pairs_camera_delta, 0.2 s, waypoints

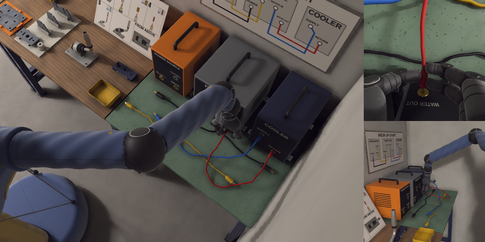R 198 47 1548, 6 39 92, -79 -54 28, 8, tips 0 -18 159, 15 11 161, -15 14 160. Base. Camera 2281, -1 -45 -90

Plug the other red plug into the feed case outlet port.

position x=+2 y=-2 z=+2 rotation rx=+0.1 ry=+0.1 rz=+0.0 grip=-8 thumb thumb_x=+0 thumb_y=+4 thumb_z=-2 index index_x=+0 index_y=-4 index_z=-2 middle middle_x=+0 middle_y=-2 middle_z=-1 | base forward=+0 left=+0 turn_left=+0.0
